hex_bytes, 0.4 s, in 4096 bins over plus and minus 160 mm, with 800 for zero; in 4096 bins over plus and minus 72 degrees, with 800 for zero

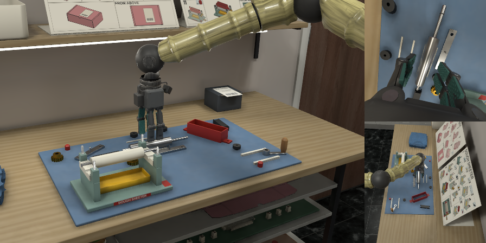R -87 493 1161, 0 100 0, 49 0 -87, 55. Base. Camera 562, 1 37 93, 100 -3 0

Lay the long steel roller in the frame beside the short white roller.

7FB80E88D8048008019DC800800800
